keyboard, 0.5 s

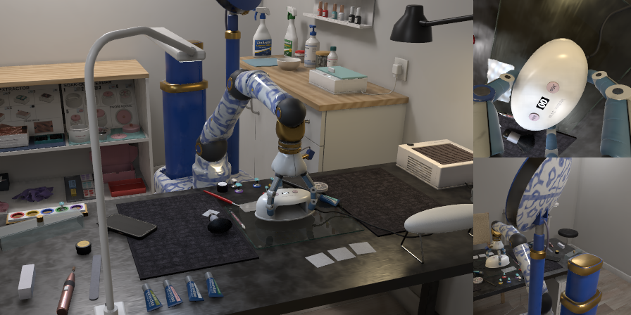R 139 618 1300, 0 100 0, 28 0 -96, 113, tips 0 -64 147, 55 31 147, -58 32 147. Base. Camera 1418, 0 35 94, 100 0 0

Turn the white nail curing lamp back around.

> a1 f13 w1 q2 thumb 0 -16 0 index 16 11 0 middle -16 12 -1
